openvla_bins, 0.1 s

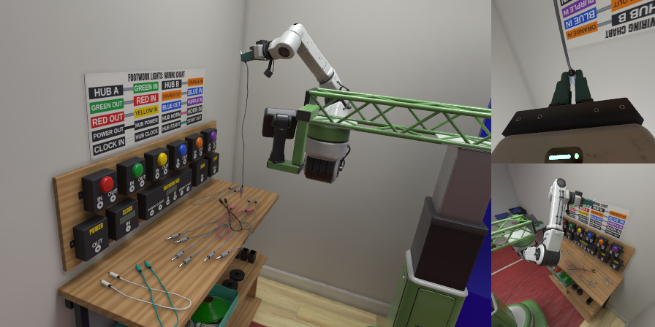R 0 -442 1355, -69 -4 72, -71 17 -68, 14. Base. Camera 753, 9 -94 -33

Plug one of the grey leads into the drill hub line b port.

128 128 128 128 128 128 0 128 128 128
